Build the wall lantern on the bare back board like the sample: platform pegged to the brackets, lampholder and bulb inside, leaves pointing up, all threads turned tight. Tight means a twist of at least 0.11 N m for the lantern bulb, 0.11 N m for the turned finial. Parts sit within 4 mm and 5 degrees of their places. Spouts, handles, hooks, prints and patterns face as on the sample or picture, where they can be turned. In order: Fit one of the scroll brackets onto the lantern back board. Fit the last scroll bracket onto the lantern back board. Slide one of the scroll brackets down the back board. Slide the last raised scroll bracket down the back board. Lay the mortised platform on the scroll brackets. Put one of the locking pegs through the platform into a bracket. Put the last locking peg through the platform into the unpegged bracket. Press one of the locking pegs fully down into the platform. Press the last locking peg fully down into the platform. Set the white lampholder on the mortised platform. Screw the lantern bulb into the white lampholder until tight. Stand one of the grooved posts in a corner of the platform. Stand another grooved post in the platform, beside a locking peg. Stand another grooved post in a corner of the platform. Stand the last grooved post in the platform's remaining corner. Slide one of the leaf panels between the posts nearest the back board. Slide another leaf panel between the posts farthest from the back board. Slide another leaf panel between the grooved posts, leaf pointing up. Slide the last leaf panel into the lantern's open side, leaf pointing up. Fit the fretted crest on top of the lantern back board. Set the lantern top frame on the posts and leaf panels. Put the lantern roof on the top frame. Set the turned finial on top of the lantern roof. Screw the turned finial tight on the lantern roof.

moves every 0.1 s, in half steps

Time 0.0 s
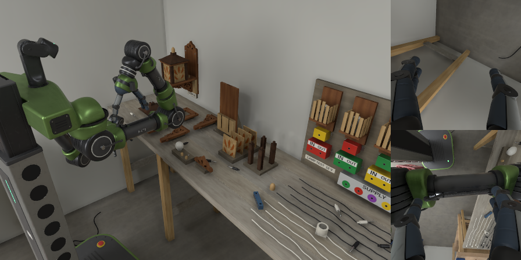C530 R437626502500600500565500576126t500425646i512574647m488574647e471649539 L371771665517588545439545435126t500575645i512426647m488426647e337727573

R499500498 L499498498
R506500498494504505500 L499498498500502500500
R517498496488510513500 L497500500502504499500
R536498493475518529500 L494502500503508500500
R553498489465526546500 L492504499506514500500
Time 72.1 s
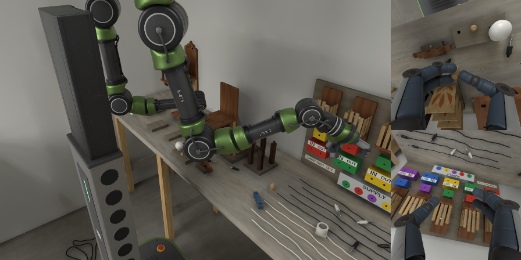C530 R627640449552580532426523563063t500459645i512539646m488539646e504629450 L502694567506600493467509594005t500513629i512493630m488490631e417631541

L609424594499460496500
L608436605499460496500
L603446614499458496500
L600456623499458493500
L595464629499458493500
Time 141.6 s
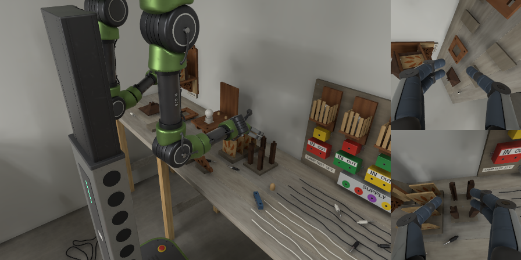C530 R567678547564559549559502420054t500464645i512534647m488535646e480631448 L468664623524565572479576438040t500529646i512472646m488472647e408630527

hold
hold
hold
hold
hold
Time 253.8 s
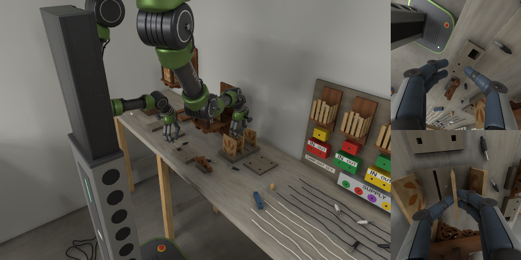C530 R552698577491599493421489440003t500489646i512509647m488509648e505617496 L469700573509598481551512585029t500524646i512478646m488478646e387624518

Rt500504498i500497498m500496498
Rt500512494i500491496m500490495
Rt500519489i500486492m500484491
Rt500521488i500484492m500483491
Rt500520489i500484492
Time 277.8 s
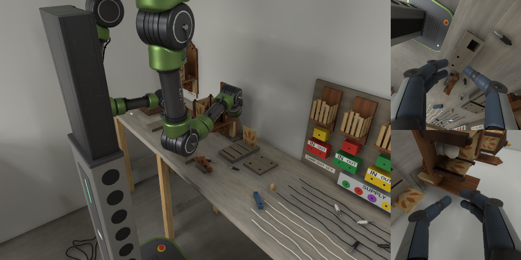C530 R540658573493539592460415533015t500483645i512515646m488515646e487631458 L476697571508598481551512585029t500524646i512478646m488478646e388625523

R493530411477432443500 L640448467505510503500
R491532410476432441500 L653446466505512503500
R492534407473432441500 L660448468507512502500
R490536406472432442500 L664452473507514502500
R491538403470432444500 L666456482507514502500
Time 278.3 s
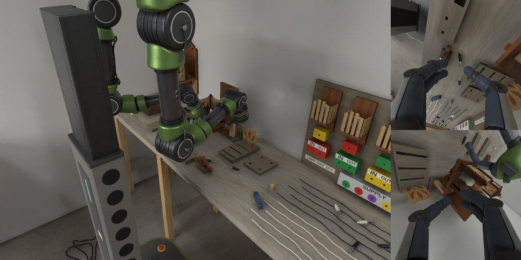C530 R538665556473560576420443517015t500483645i512515646m488515646e483631452 L506688566505599485558509581029t500524646i512478646m488478646e406631538

R489540401466432445500 L668462490507516502500
R491544400466434445500 L669468503508516501500
R489546398463434445500 L669476516508518501500
R491550397462434446500 L666486534511520501500
R491554394460434447500 L661494549511522501500
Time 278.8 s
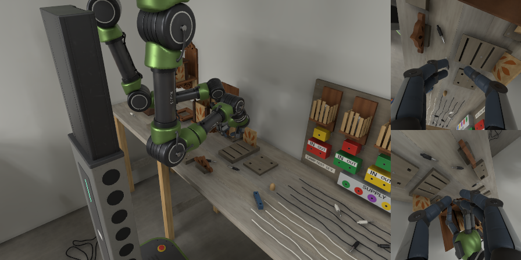C530 R537673538471582550404473490015t500483645i512515646m488515646e477631446 L535683567502599490566506575029t500524646i512478646m488478646e437629544

R493558390457436447500 L652506567511522501500
R495562386456436448500 L642516583511522501500
R495564386456438451500 L626524595513522500500
R496564388457442455500 L609528599513522500500
R496556403462452462500 L583526584510518499500
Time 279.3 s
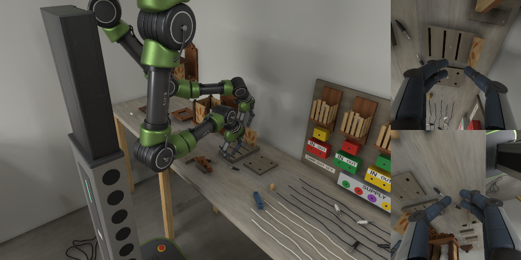C530 R536687514490599512413497451015t500483645i512515646m488515646e468629436 L564687584499600498577502564029t500524646i512478646m488478646e466617552

R496546422471462469500 L557522567507514499500
R497530450480476480500 L531514542
R497516471 L514506522503504497500
L502502509
hold
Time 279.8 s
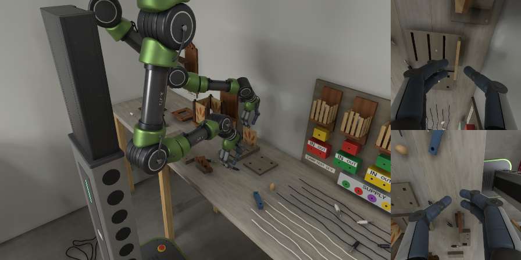C530 R537692505501600500420501440015t500483645i512515646m488515646e464627431 L570689591500600500580500560029t500524646i512478646m488478646e477608557

hold
hold
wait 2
R497498503
R495500504
L497498503
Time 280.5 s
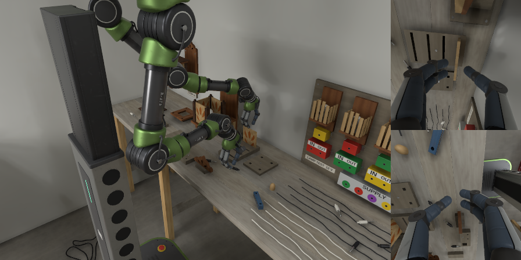C530 R536692505501600500420501440015t500483645i512515646m488515646e464627431 L570690591500600500580500560029t500524646i512478646m488478646e477608557

hold
hold
L497498500
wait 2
L499516498t500494500i500504500m500504500
L499534498
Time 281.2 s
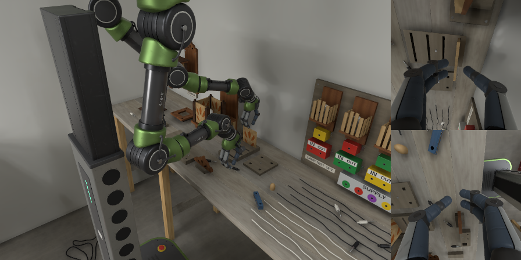C530 R536692506501600500420501440015t500483645i512515646m488515646e464627431 L570691591500600500580500560025t500521646i512479646m488479646e477608558

L499546498t500494500i500505500m500505500
L499548498t500494499i500505500m500505500
L499534498t500494500i500504500m500505500
Lt500494500i500505500m500505500
Lt500495500i500505500m500505500
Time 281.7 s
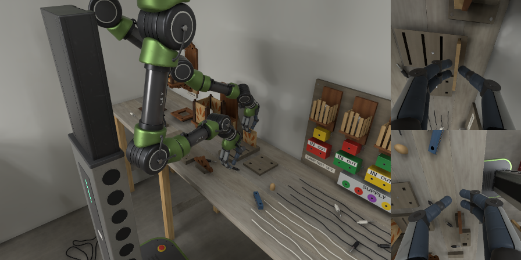C530 R536692506501600500420501440015t500483645i512515646m488515646e464627431 L571698591500600500580500560011t500513646i512485646m488485646e483602559

Lt500495500i500505500m500505500
L496498501500502500500t500495500i500505500m500505500
Lt500495500i500505500m500505500
Lt500499500i500501500m500501500
L496498498t500492495i500506497m500506497
